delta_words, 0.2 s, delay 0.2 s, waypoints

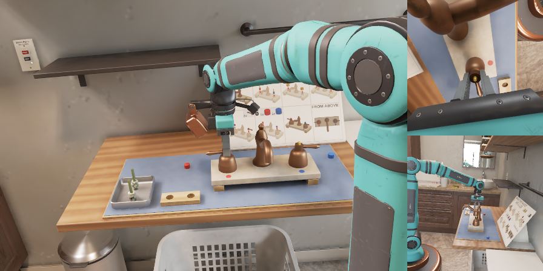R 24 490 901, 0 100 0, -1 0 -100, 23. Camera 1364, -4 44 90, 100 9 0

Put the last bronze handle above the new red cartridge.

R right 1 down 2 cw 1 open 17
